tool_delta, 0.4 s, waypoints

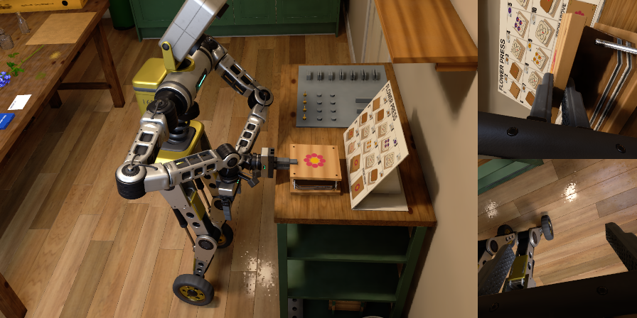R -105 1129 1047, 0 100 0, -25 0 -97, 110. L 113 1160 1254, 99 6 -9, -6 100 0, 12. Base. Camera 1253, -5 67 74, 100 8 0

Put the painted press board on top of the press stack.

R500500500 L499510501501501501488 B500500500
